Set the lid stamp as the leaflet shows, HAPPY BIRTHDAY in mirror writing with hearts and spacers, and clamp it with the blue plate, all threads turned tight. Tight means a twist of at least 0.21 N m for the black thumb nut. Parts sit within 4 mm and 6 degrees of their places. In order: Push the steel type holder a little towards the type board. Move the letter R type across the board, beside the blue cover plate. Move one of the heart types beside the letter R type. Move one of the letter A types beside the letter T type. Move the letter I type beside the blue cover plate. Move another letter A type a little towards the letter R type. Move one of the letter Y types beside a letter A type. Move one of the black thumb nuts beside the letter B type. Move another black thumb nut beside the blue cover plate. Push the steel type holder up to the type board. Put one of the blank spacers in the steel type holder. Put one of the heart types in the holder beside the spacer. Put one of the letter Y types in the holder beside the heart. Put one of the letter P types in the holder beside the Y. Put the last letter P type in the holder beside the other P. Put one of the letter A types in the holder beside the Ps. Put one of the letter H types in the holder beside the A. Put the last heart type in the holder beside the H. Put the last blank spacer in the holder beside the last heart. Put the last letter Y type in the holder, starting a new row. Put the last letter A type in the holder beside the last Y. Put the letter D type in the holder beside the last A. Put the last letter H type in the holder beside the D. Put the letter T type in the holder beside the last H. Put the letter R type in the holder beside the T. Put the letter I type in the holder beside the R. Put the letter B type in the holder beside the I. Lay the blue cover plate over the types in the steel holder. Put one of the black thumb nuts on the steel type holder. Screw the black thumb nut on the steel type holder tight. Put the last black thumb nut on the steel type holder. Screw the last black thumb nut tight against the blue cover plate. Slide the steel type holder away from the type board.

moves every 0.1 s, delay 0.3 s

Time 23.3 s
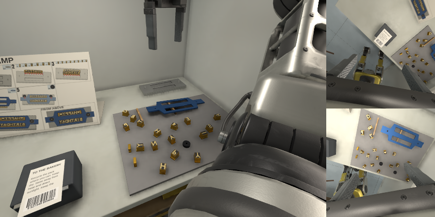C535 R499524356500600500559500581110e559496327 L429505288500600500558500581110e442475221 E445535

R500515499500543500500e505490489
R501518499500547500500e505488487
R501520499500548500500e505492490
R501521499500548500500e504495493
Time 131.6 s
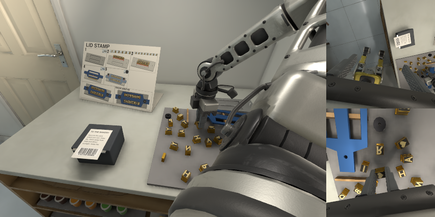C535 R532594354500600500513500401021e568490315 L428505288500600500558500581110e441475221 E445535

R529500550500507500500
R532500552501507500500
R532500552501507499500
R532500553501507499500
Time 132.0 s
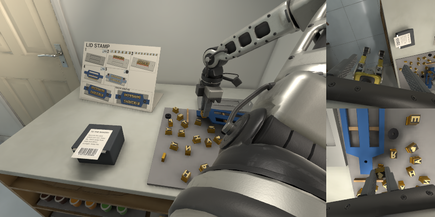C535 R539589366500600499507499400021e571494316 L428505288500600500558500581110e441475221 E445535

R531501552501507499500
R528502548501506500500
R524504540501505500500
R517507528501504499500
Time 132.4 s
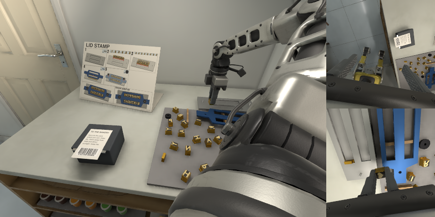C535 R552589389500600499496499400021e571506325 L428505288500600500558500581110e441475221 E445535

R511511517500503499500
R506515507
R502516502
R500512501
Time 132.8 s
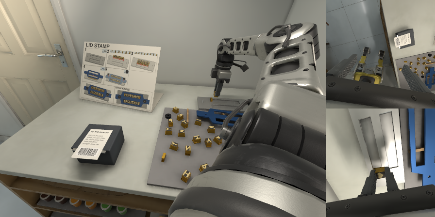C535 R562590404499600500489499401021e567523335 L428505288500600500558500581110e441475221 E445535

R500508500
R500504500
hold
hold
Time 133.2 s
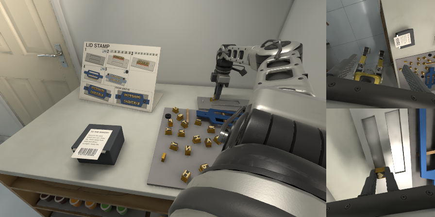C535 R564597407500600499487499401021e566530336 L428505288500600500558500581110e441475221 E445535

hold
R500500499
R500502499
R499503501
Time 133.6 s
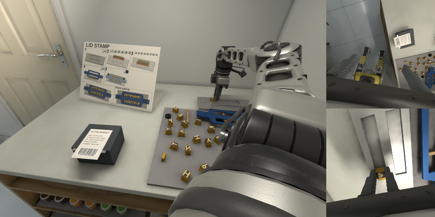C535 R564598407500600500487500401021e566530336 L428505288500600500558500581110e441475221 E445535

R497503503
R496502503
R496501502
R496501501501501500500
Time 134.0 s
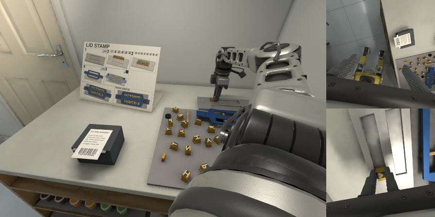C535 R564599407500600500487500401021e566531336 L428505288500600500558500581110e441475221 E445535

R497502500
R499503500
hold
hold
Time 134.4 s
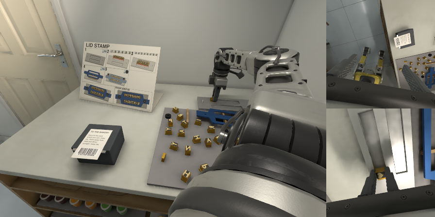C535 R562600408500600500486500401021e565534337 L428505288500600500558500581110e441475221 E445535

R499501500
hold
R499501500500500500512
hold
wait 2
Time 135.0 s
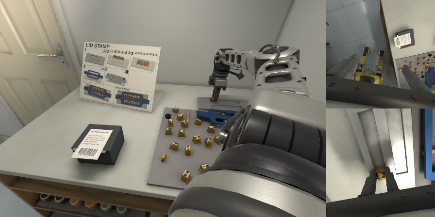C535 R562600408500600500486500401021e566533337 L428505288500600500558500581110e441475221 E445535

R500499500
R500493500
R499487499500499500500
R496483495500497500500
R491482490500494500500
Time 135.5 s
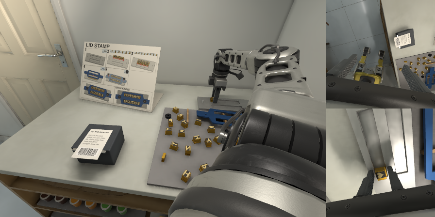C535 R562601407500600500486500401033e566533337 L428505288500600500558500581110e441475221 E445535

R483485478500489500500e504457488
R475490466500484500500
R470495457500480500500
R466499453499478501500
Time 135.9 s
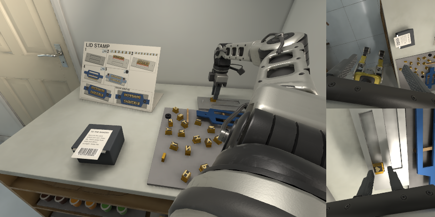C535 R560594405500600500491500400033e566524335 L428505288500600500558500581110e441475221 E445535

R464501451499477500500
R463500452499477500500
R463500452500476500500
R463500452500476501500
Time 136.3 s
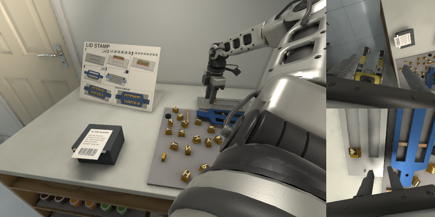C535 R550591391500600501515501401033e569506327 L428505288500600500558500581110e441475221 E445535

R463500452499477501500
R463500453499477500500
R464502452499476500500
R465504453499477500500e491495504
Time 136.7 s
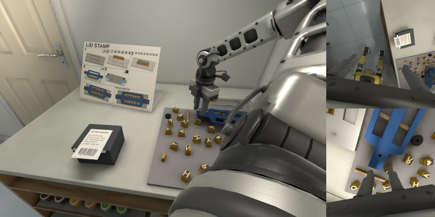C535 R532592368500600501551500414033e569497320 L428505288500600500558500581110e441475221 E445535

R466506455500479500500
R469508459500480500500
R477507470499485501500
R486505482499491501500
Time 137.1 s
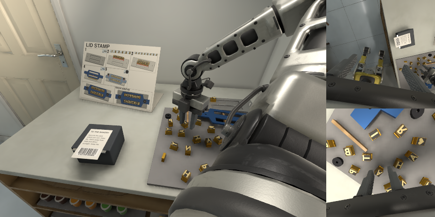C535 R517592347500600500578500437033e567494320 L428505288500600500558500581110e441475221 E445535

R494503492
R498501498
hold
hold
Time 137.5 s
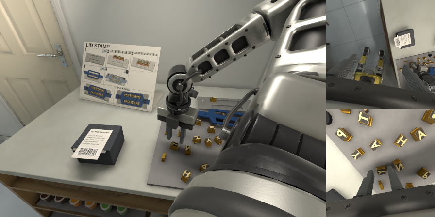C535 R507595335500600500589500455033e563496325 L428505288500600500558500581110e441475221 E445535

R501505500
R501509500
R500512500
R499512500
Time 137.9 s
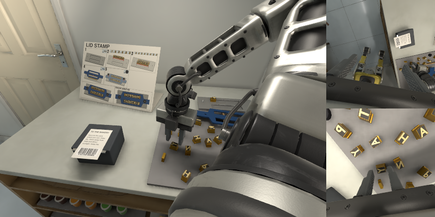C535 R506595333500600500590500457033e563496325 L428505288500600500558500581110e441475221 E445535

R500509500
R500504500500500500479
hold
R500500500
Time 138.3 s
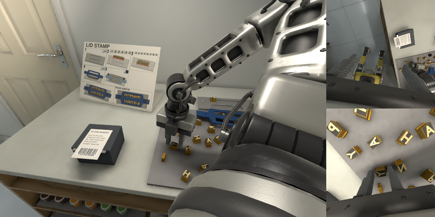C535 R506600333500600500590500456033e562499328 L428505288500600500558500581110e441475221 E445535

hold
R500499500
R500491500
R500482500
R501477501
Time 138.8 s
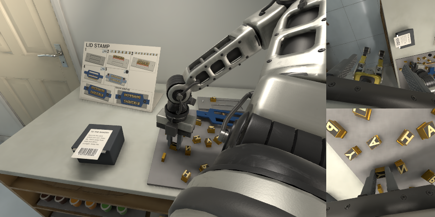C535 R506601333500600500590500456021e562500328 L428505288500600500558500581110e441475221 E445535

R503477503500501500500
R509482511500505500500
R517488521500510500500
R526494532500515500500
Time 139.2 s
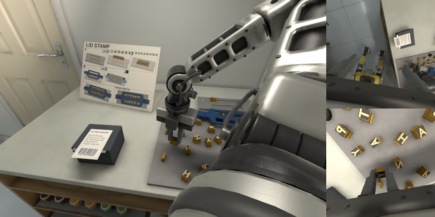C535 R506595333500600500590500456021e563496325 L428505288500600500558500581110e441475221 E445535

R533498540500519500500e507495490
R536500543500521499500
R537500544500522499500
R537500544501522500500
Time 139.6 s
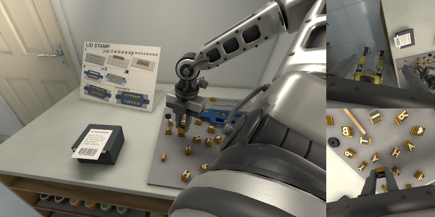C535 R515589344499600500581500441021e568493318 L428505288500600500558500581110e441475221 E445535

R537500544501522500500
R537500544500521499500
R537500545500521499500
R537500544501521500500
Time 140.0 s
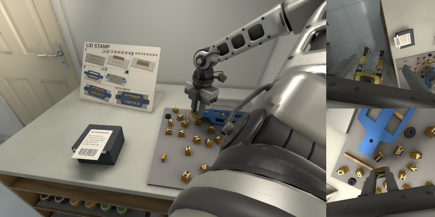C535 R529589361500600499561500421021e570494317 L428505288500600500558500581110e441475221 E445535

R537500544501522500500
R537500544500522499500
R536500545500521499500
R534501543501520499500
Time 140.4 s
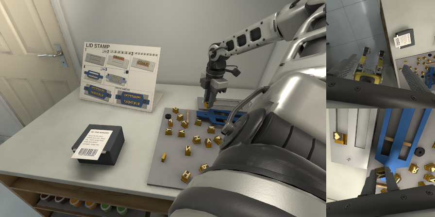C535 R547589382499600500529500404021e571501321 L428505288500600500558500581110e441475221 E445535

R531503539501518499500
R523506528501514500500
R515511517501509500500
R507513508501504499500
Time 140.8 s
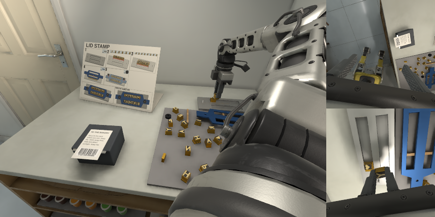C535 R562590400500600499498499400021e569513330 L428505288500600500558500581110e441475221 E445535

R502515502
R499513501
R500511500
hold
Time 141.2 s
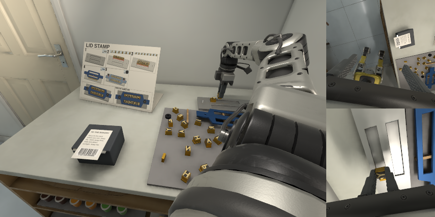C535 R568595407500600500487500401021e566526336 L428505288500600500558500581110e441475221 E445535

R500501500
hold
hold
R500500500
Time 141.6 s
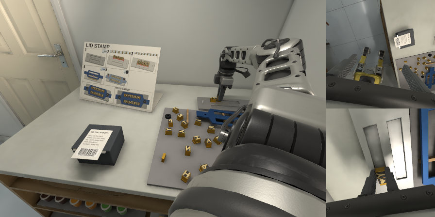C535 R568598407500600500487500401021e566528336 L428505288500600500558500581110e441475221 E445535

R499501500
R499503500
R499504500
R498503502
R497501503
R497500502
R496500501
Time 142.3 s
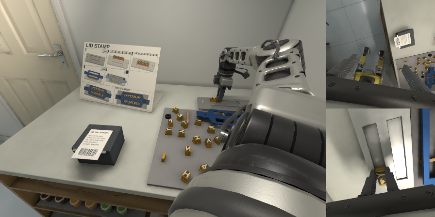C535 R568599407500600500487500401021e566529336 L428505288500600500558500581110e441475221 E445535

R498502501
R499504500
hold
hold
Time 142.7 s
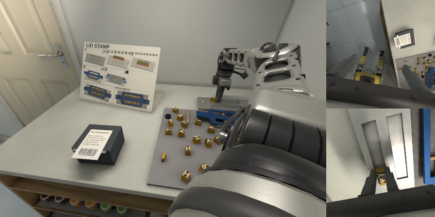C535 R567600407501600500487500401021e566531336 L428505288500600500558500581110e441475221 E445535

R500500500
hold
hold
hold
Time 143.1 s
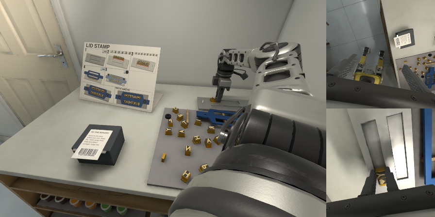C535 R567601407501600500487500401021e566531336 L428505288500600500558500581110e441475221 E445535

R500500500500500500512
hold
hold
hold
hold
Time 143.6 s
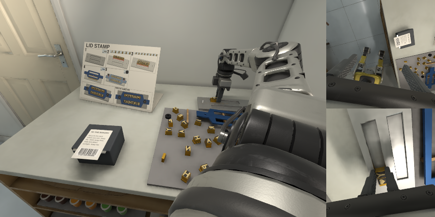C535 R567601407500600500487500401025e566530336 L428505288500600500558500581110e441475221 E445535

R499496500
R499490500
R495486498500499500500
R490484494
R480486487500498500500
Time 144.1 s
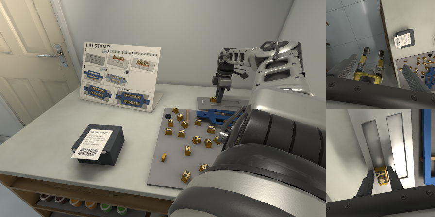C535 R566600407500600500487500401033e566530336 L428505288500600500558500581110e441475221 E445535

R470490478500497500500
R462496472499496500500
R457499468499495501500
R454500467500495501500
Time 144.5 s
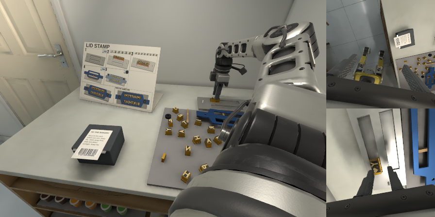C535 R560594403501600500489500401033e566521334 L428505288500600500558500581110e441475221 E445535

R453500467500495500500
R453500467499495500500
R453500468499495501500
R454501468500495501500
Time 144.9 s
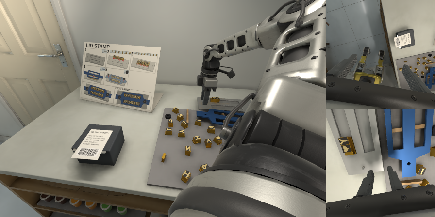C535 R544593391500600500495500400033e567508329 L428505288500600500558500581110e441475221 E445535

R454502468500495500500
R456504469500495500500
R460506471499495501500e485499508
R470506478499496501500e487500507
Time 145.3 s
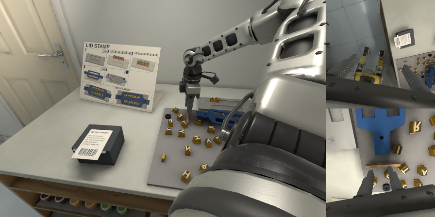C535 R521593375500600500504500400033e564503329 L428505288500600500558500581110e441475221 E445535

R480504486
R490502494
R497501498
hold
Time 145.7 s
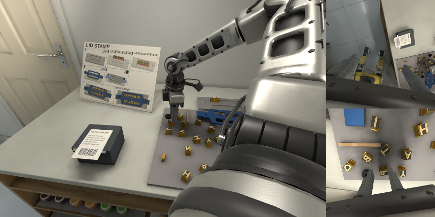C535 R506595365501600500510500401033e558502332 L428505288500600500558500581110e441475221 E445535

hold
R500505501
R500509501
R500512500
R500512500
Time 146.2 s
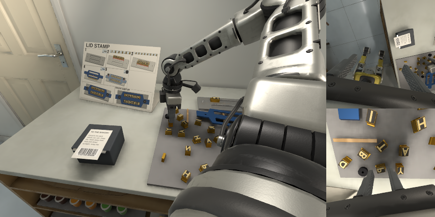C535 R505596364500600500510500401033e557502332 L428505288500600500558500581110e441475221 E445535

R500508500
R500504500500500500479
hold
hold
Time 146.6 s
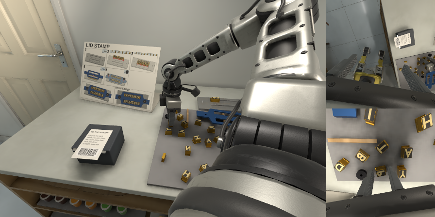C535 R505600364500600500510500401033e556505334 L428505288500600500558500581110e441475221 E445535

hold
R500499500
R500492500
R500483500
R501477501
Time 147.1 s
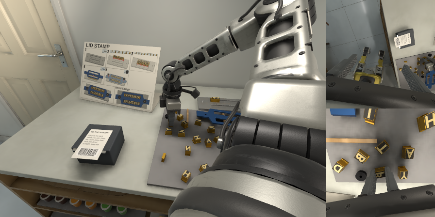C535 R505601364500600500510500401021e556505334 L428505288500600500558500581110e441475221 E445535

R504476502
R513481509500501500500
R525487516500503500500
R539494525500504500500
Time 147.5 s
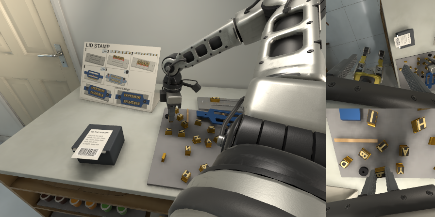C535 R505594364500600500510500401021e557502332 L428505288500600500558500581110e441475221 E445535

R549498531500505499500
R554500534500505499500
R555500535501505499500
R555500535501505500500
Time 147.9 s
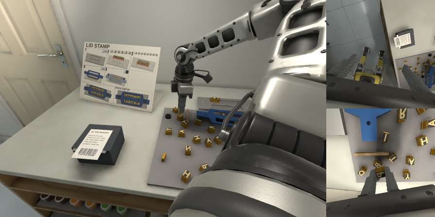C535 R518589372500600499506500400021e563500328 L428505288500600500558500581110e441475221 E445535

R555500534500506500500
R555500535500506499500
R554501535500505499500
R550501533501505499500
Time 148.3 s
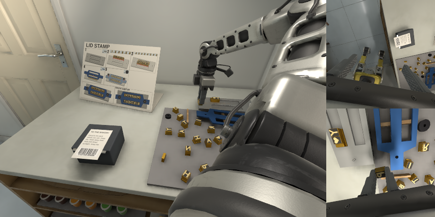C535 R542589387499600500498500400021e568504327 L428505288500600500558500581110e441475221 E445535

R546503530501504499500
R534507522500503499500
R521511513500503500500
R510514506
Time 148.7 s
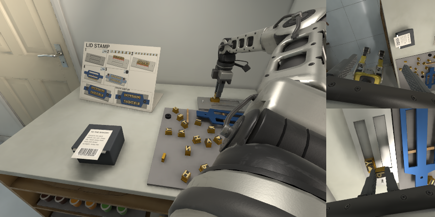C535 R564589401500600500490500401021e569515331 L428505288500600500558500581110e441475221 E445535

R503515502
R500514500
R500510500
R500505500
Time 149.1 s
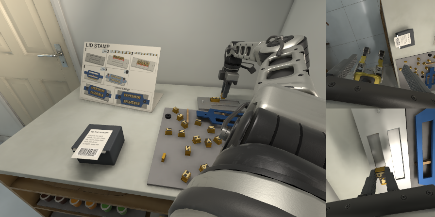C535 R572594406500600500487500401021e567527335 L428505288500600500558500581110e441475221 E445535

hold
hold
hold
R499501500
